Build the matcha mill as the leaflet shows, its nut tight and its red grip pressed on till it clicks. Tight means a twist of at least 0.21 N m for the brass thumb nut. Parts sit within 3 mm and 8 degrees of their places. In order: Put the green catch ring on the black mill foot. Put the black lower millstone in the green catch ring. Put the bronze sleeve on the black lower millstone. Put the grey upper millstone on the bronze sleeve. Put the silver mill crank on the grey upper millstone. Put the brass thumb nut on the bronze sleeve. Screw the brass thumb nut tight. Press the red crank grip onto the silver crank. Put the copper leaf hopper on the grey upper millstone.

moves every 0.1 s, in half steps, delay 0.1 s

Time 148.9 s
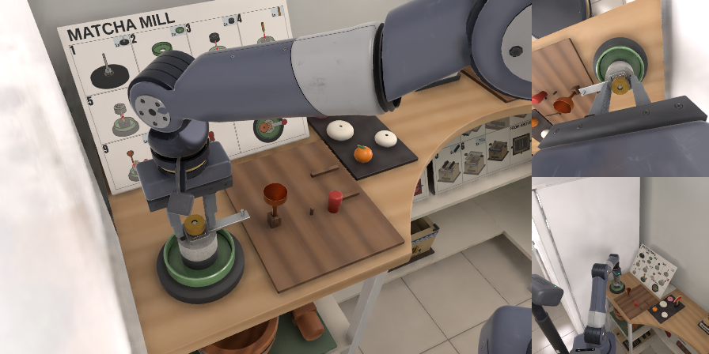C545 R474625346500600501411501454038e546532320

hold
hold
hold
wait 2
R502498499500526500500
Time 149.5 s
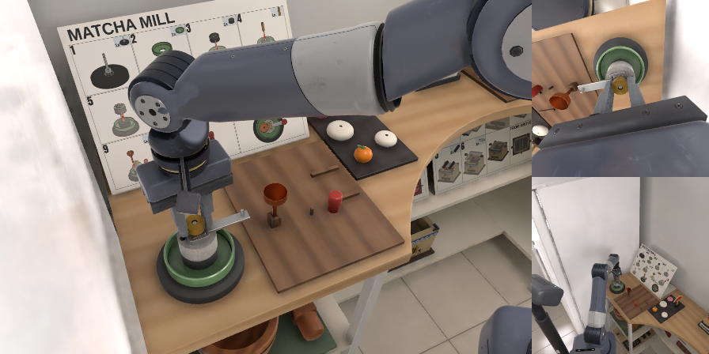C545 R475625346500600501413501451027e546532320

R502498499500556500500
R502498499501580502500
R502498499501596502500
R502498499501602502500
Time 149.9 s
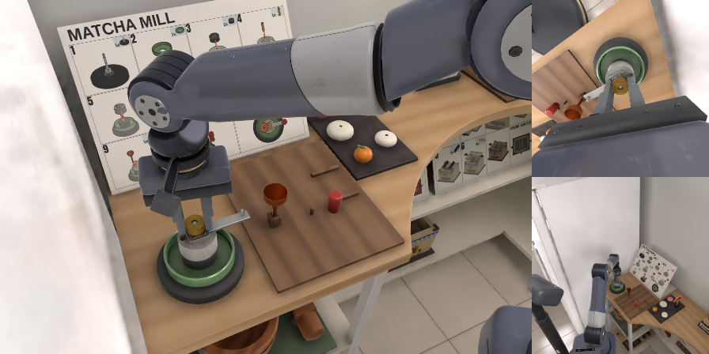C545 R475625346500600501401500486027e546532320

R502498499501604502500
R502498499501606502500
R502498499501606502500
R502498499501604502500
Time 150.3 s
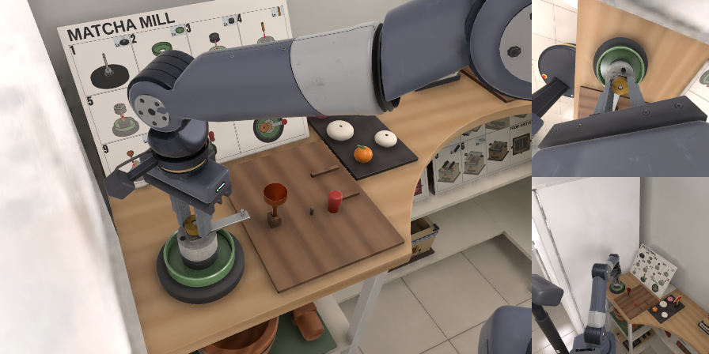C545 R474625346501600500421500561027e546532320

R502498499501606502500
R502498499503604501500
R502498499503606501500
R502498499503604501500
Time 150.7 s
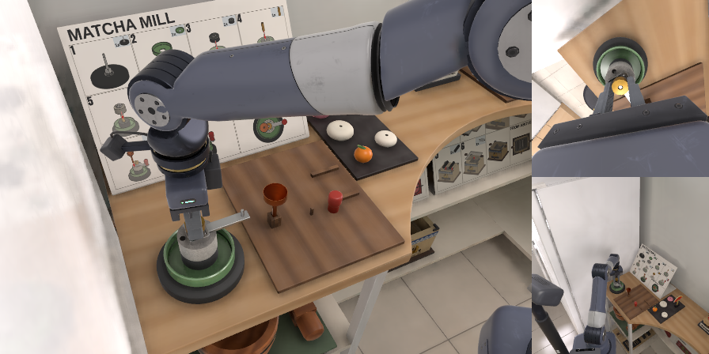C545 R474625346501600500489500599027e546532320

R502498499503604501500
R502498499503604501500
R502498499503604501500
R502498499503604501500
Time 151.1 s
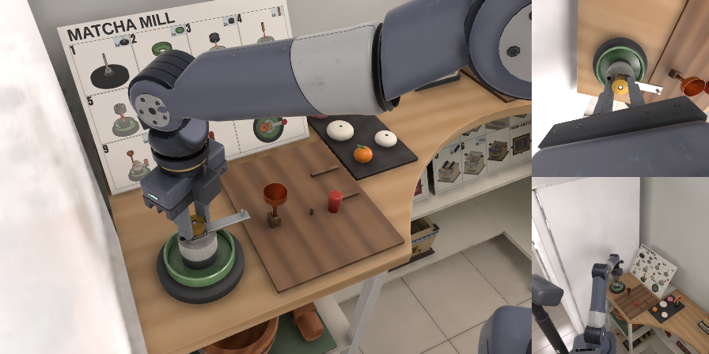C545 R474625346500600500563500577027e546532320

R502498499500606500500
R502498499500606500500
R502498499501604502500
R502498499503606501500
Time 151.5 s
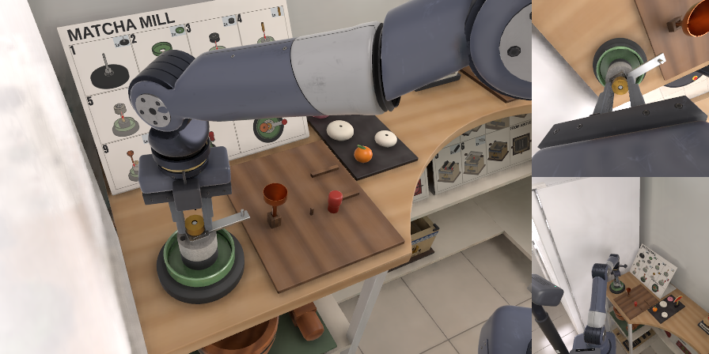C545 R475625347500600500600500508027e546532320

R502498499502606499500
R502498499501604502500
R502498499501604502500
R502498499501604502500
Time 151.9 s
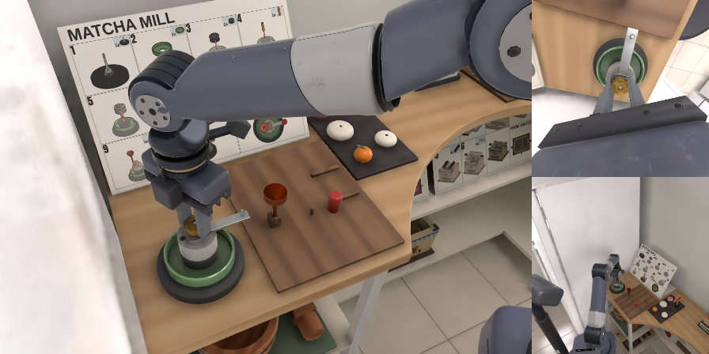C545 R475625346501600500575500434027e546532320

R502498499503602501500
R502498499503582501500
R502498499503556501511
R500498500501528502500
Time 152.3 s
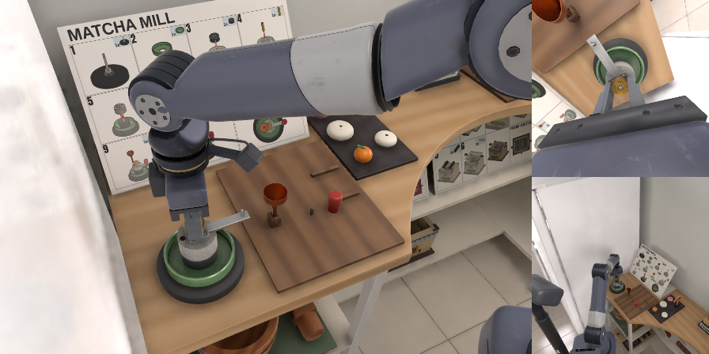C545 R475625346501600500513500401027e546532320

R502498499500508500500
hold
R502500499
hold
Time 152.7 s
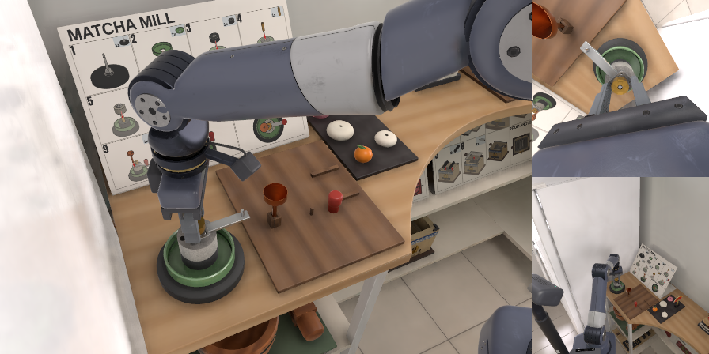C545 R475625346501600500500500400038e546532320

hold
hold
R503498501501472502500
R503498501500440500500
R502498499500414500500
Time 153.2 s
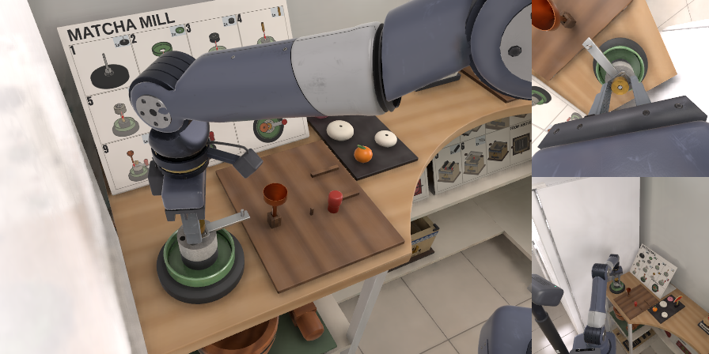C545 R475625346500600500515500401038e546532320

R500498500500396500500
R502498499500390500500
R502500499499388498500
R502498499499388498500
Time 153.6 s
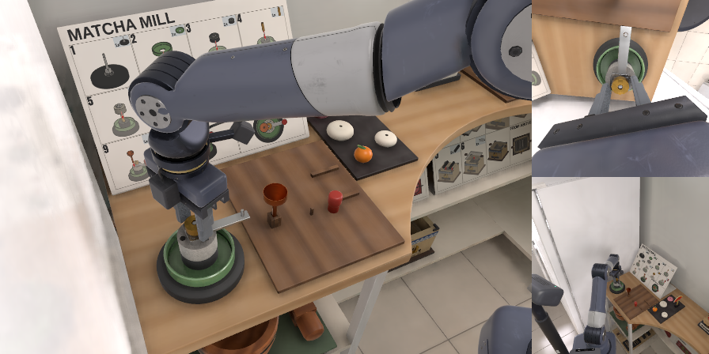C545 R474625346500600501581500441038e546532320

R503498501500388500500
R503498501498386501500
R502498499497388499500
R502498499499386498500
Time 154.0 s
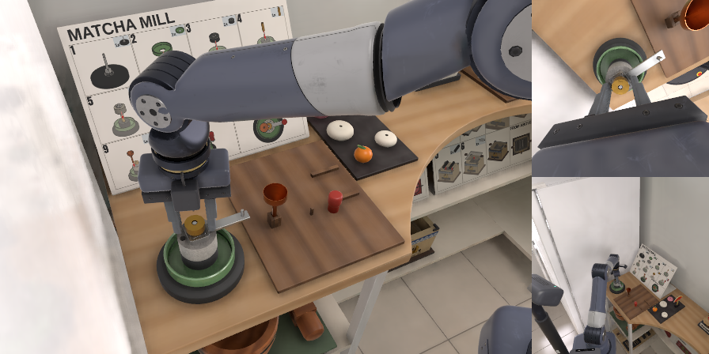C545 R474625346500600500597500523038e546532320

R502500499500388500500
R502500499500388500500
R503498501500388500500
R503498501500386500500
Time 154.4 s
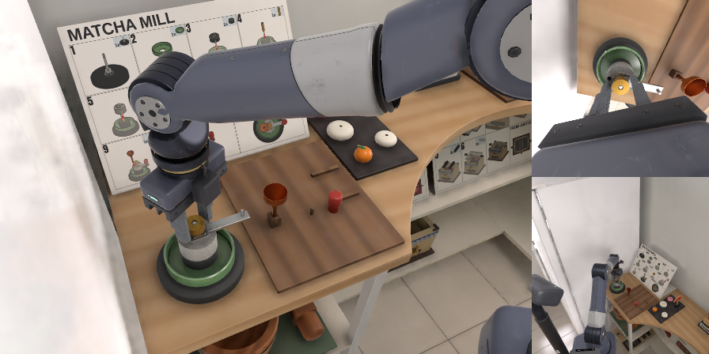C545 R474625346500600501546499589038e546532320

R502498499499388498500
R502498499499388498500
R502498499500386500500
R503498501500386500500
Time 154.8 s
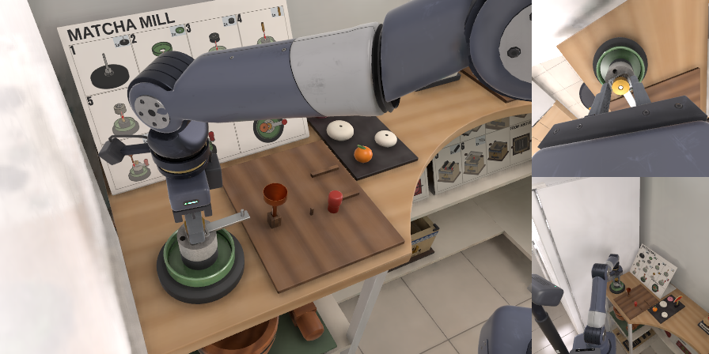C545 R474625346500600501462500593038e546532320

R502498499499388498500
R502500499499388498500
R502500499498392501500
R503498501498414501500
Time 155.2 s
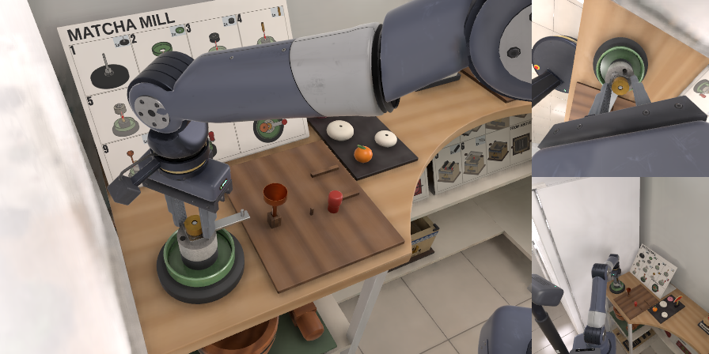C545 R474625346501600501405500532038e546532320

R503496501500442500478
R502498499500468500500
hold
hold
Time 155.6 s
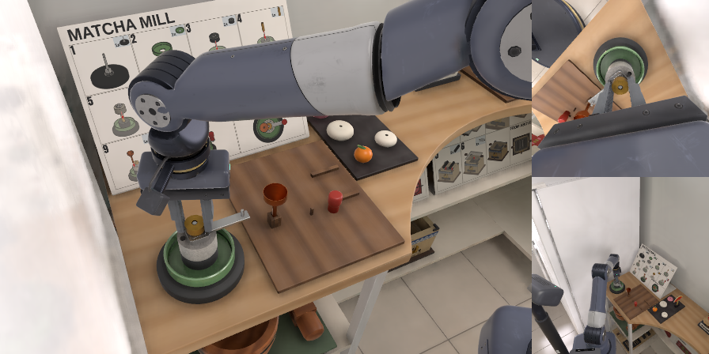C545 R475625346500600500400500494028e546532320

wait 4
R502500499
hold
hold
R500500500500526500500
R500500500500556500500
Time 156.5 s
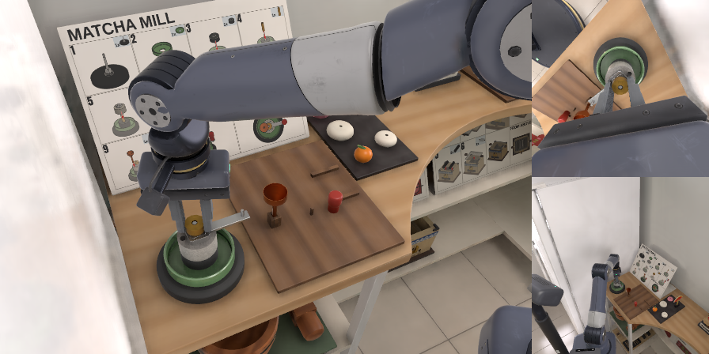C545 R475625346500600500400500497027e546532320

R502500499501580502500
R502500499503596501500
R502500499502602499500
R502500499500602500500
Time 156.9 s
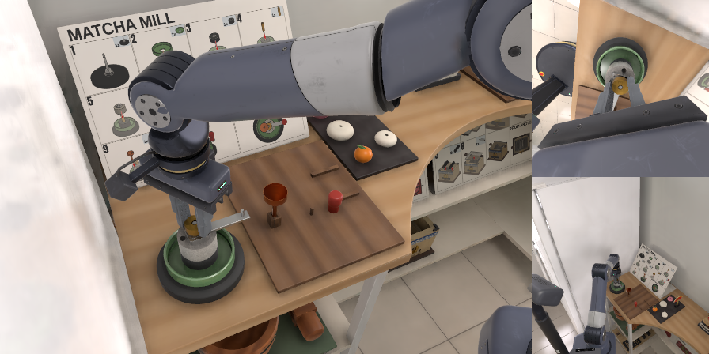C545 R474625346500600501418500557027e546532320

R502500499501604502500
R502500499501604502500
R502500499501604502500
R502500499503604501500
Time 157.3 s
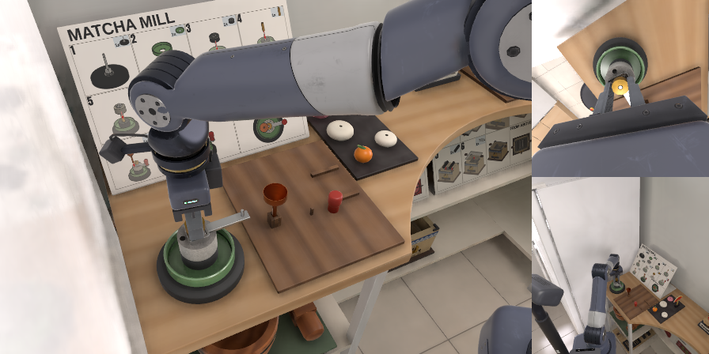C545 R474625346500600500483500599027e546532320

R501500497503604501500
R501500497500602500500
R501500497500604500500
R501500497500604500500
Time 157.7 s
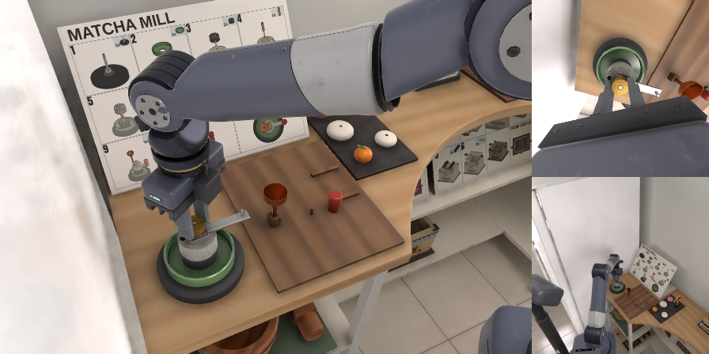C545 R474625346500600500559500581027e546532320

R501500497503602501500
R501500497503604501500
R501500497500604500500
R501500497500604500500
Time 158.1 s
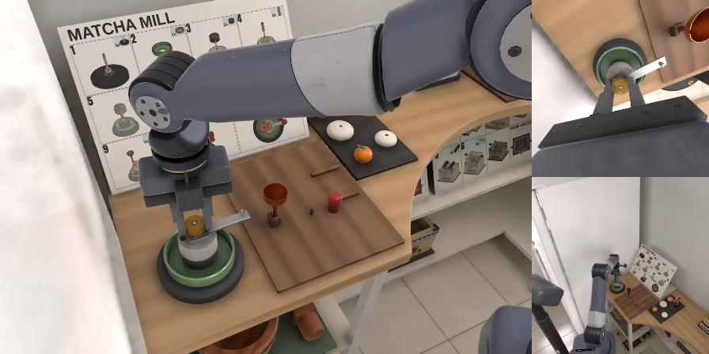C545 R475625347500600501599500515027e546532320

R501500497501604502500
R501500497501602502500
R501500497501602502500
R501500497501604502500
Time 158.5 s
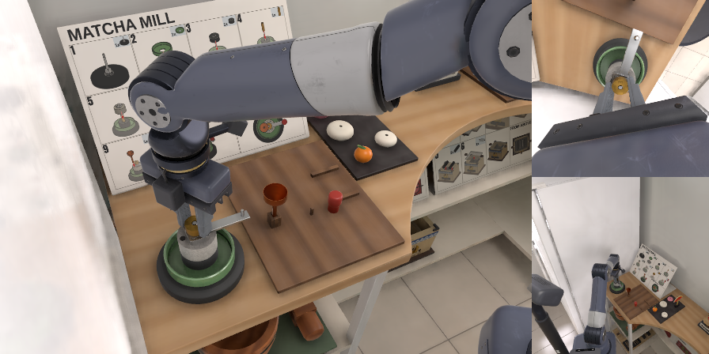C545 R475625346501600500581500441027e546532320

R499500498501606502500
R499500498503602501500
R499500498503578501500
R499500498501554502511
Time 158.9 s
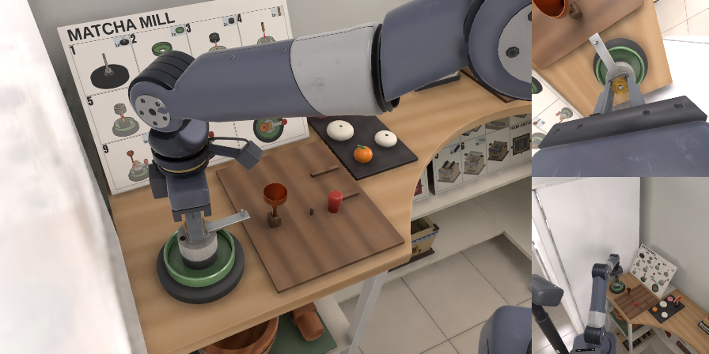C545 R475625346501600500517500401027e546532320

R499500498501528502500
hold
hold
R503498501500500500500
hold
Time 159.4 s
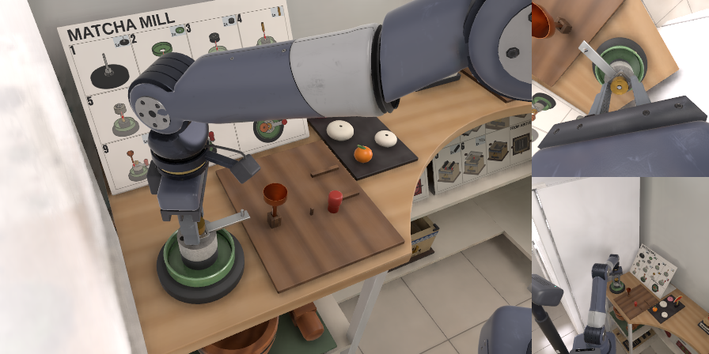C545 R474626346500600500499500400038e546532320

hold
R502498499
hold
R502498499500496500500
R502498499500472500500
R502498499500444500500
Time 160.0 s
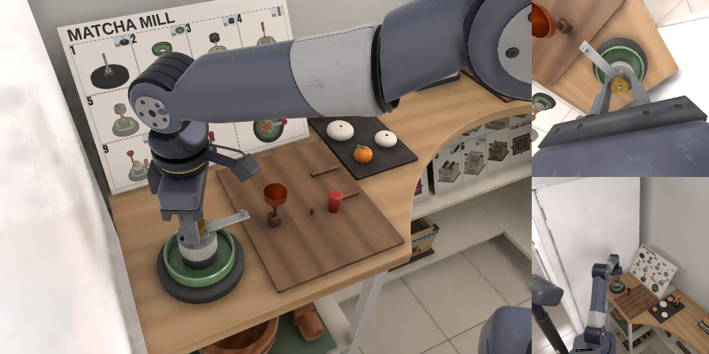C545 R474626346500600500500500400038e546532320

R502498499500416500500
R503498501500398500500
R503500501500390500500
R502500499500390500500
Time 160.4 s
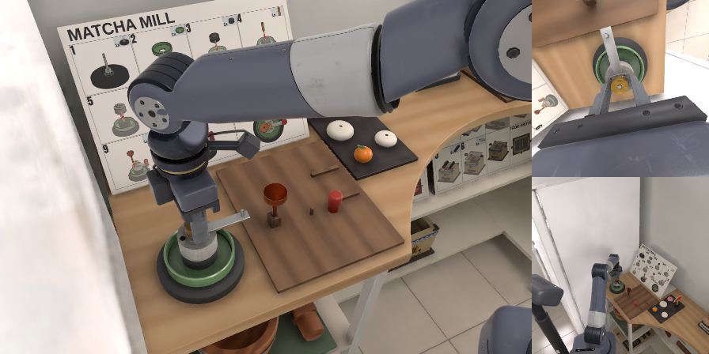C545 R474626346500600501556500417038e546532320

R502498499500390500500
R502498499499390498500
R503498501499390498500
R503498501498390501500
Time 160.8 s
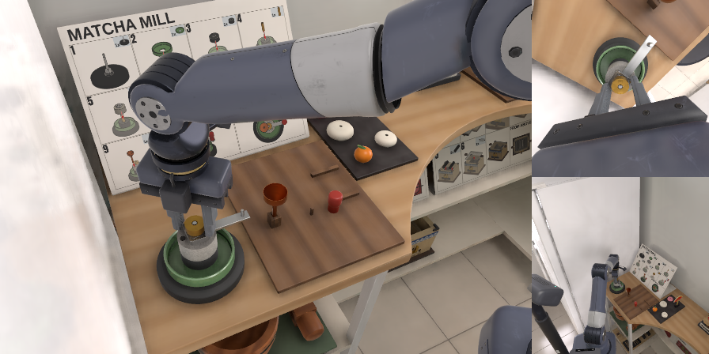C545 R474626346500600501599500487038e546532320

R502498499498390501500
R502500499499390498500
R502500499499388498500
R502498499500388500500
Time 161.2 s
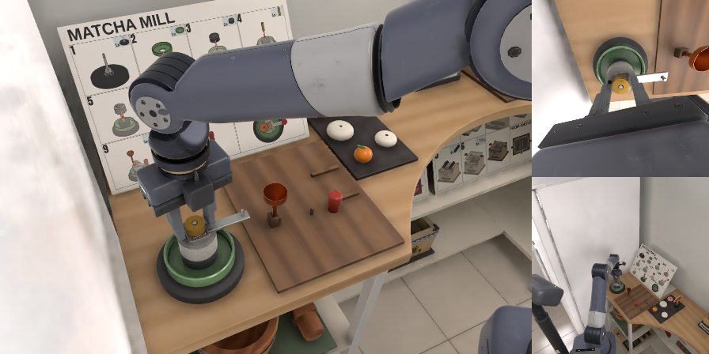C545 R474626346500600500575499566038e546532320

R503498501500390500500
R502498499500390500500
R502498499500390500500
R502498499499390498500
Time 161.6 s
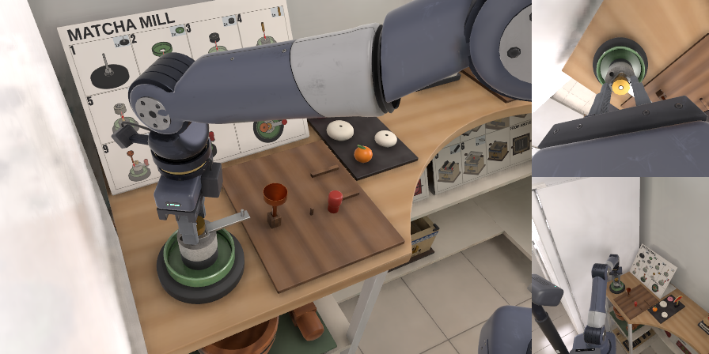C545 R474626346500600501500499600038e546532320

R503498501499390498500
R503500501500388500500
R502498499500390500500
R502498499500388500500
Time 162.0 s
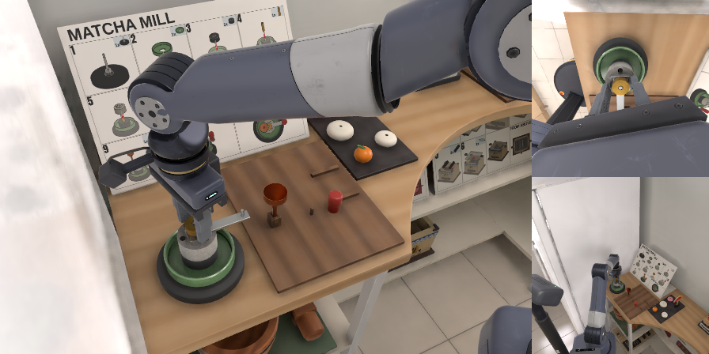C545 R474626346500600501425500567038e546532320

R502498499499388498500
R503498501499390498500
R500500500498390501500
R502500499498394501500
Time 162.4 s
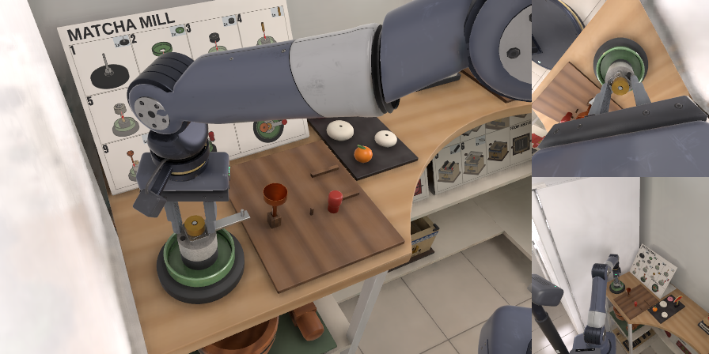C545 R474626346501600501401501488038e546532320

R502498499500416500500
R502496499500442500478
R503498501500470500500
R503500501500490500500
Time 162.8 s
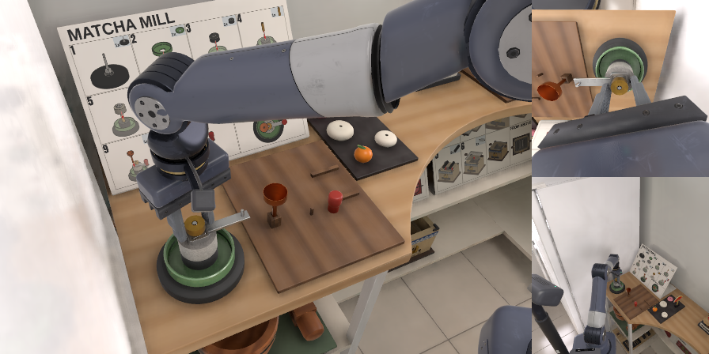C545 R474626346500600500428501431036e546532320

hold
hold
hold
R499500498500528500500
R499500498500560500500
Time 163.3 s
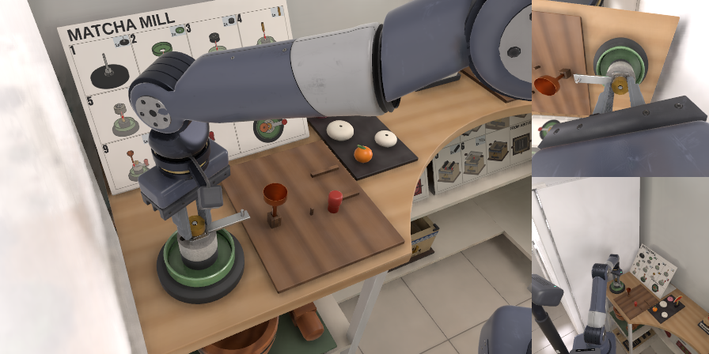C545 R475626346500600501431501427027e546532320

R499500498501584502500
R500500500501600502500
R502500499501608502500
R502500499501610502500
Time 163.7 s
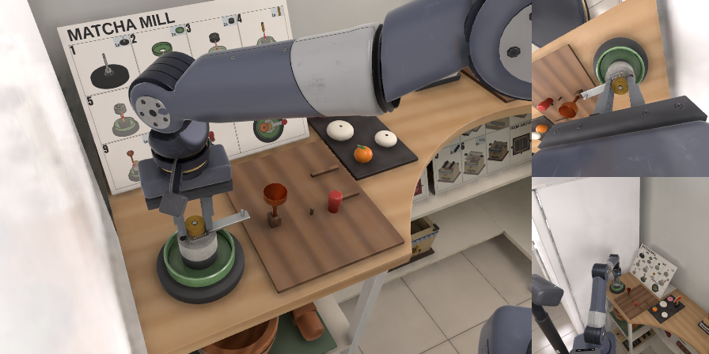C545 R475626346500600500403500477027e546532320

R501500497501610502500
R501500497501608502500
R501500497501608502500
R501500497501608502500
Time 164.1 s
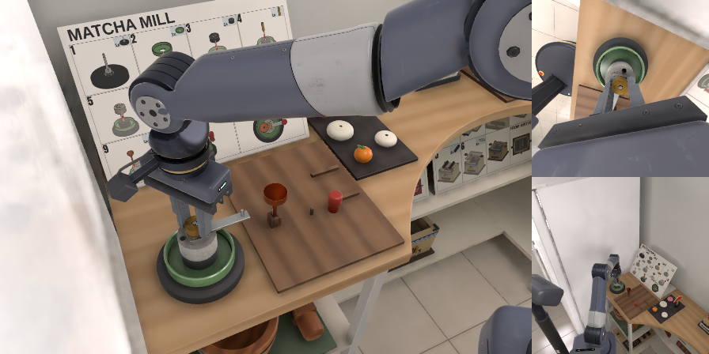C545 R474626346500600500418500557027e546532320

R502500499500608500500
R502500499500608500500
R501500497503608501500
R501500497503610501500
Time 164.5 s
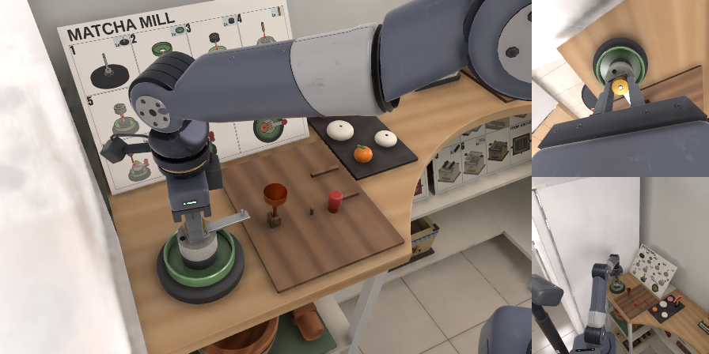C545 R474626346500600500486500599027e546532320

R501500497500608500500
R501500497500608500500
R501500497501608502500
R501500497503608501500
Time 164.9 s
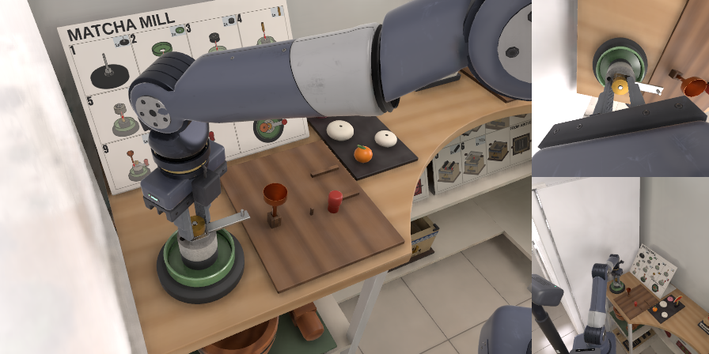C545 R474626346500600500564500577027e546532320

R501500497500608500500
R501500497500604500500
R501500497500578500500
R501500497500552500500
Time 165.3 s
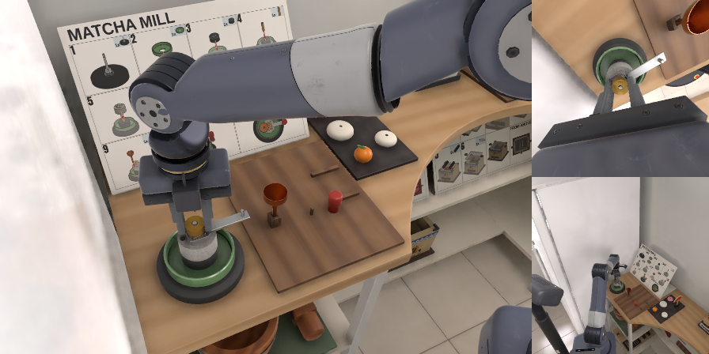C545 R475626346500600500600500507027e546532320

R501500497500538500500
R501500497501536502500
R501500497501536502500
R501500497500536500500
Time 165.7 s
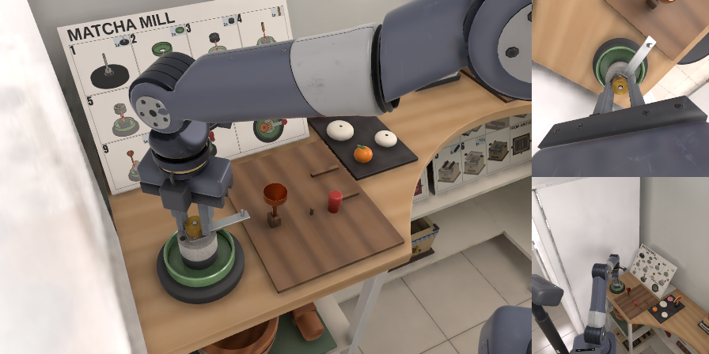C545 R475626346500600500596500472027e546532320

R501500497500536500500
R501500497500538500500
R501500497500538500500
R501500497500534500500
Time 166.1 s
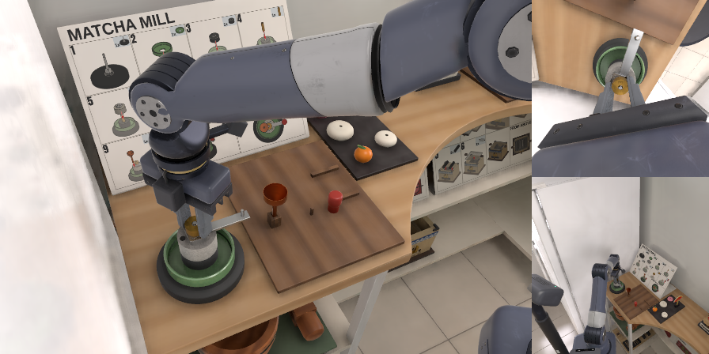C545 R475626346500600500584500446027e546532320

R501500497500526500500
R501500497500518500500
R502498499500496500500
hold
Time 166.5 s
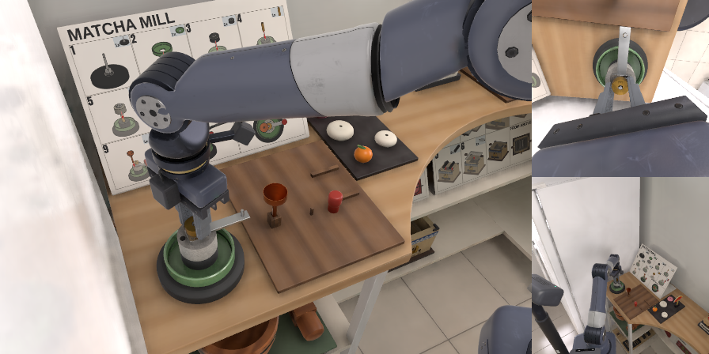C545 R475626346500600500572500431027e546532320

hold
hold
hold
R502498499500506500500
R502498499500514500500
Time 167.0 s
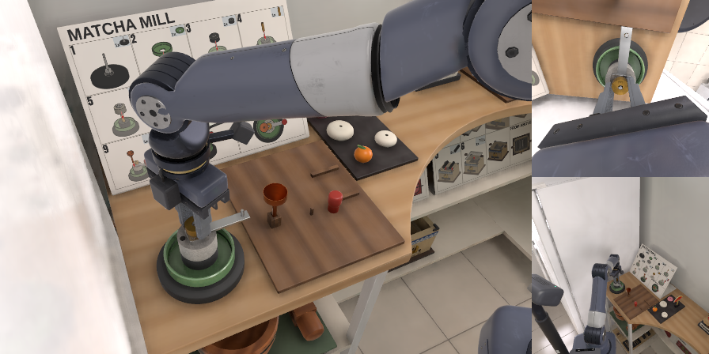C545 R475626346501600500574500433027e546532320

R502498499500516500500
R502498499500514500500
hold
hold
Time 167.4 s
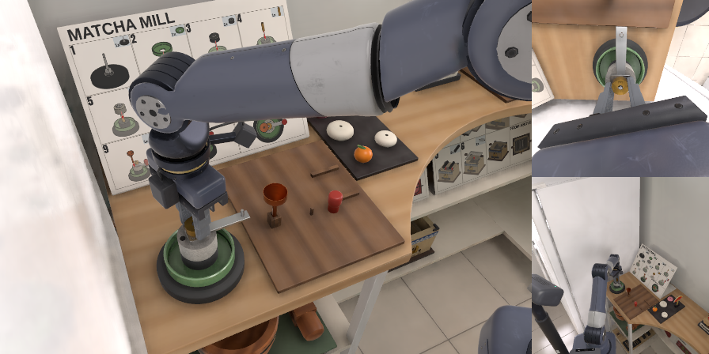C545 R475626346501600500568500427027e546532320

R502498499500504500513
hold
R502496499
hold
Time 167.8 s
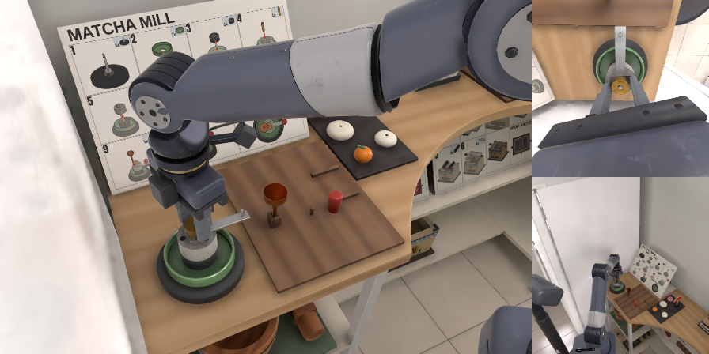C545 R475626346501600500567500426040e546532320

hold
hold
R502488499
R504472501
R518452509
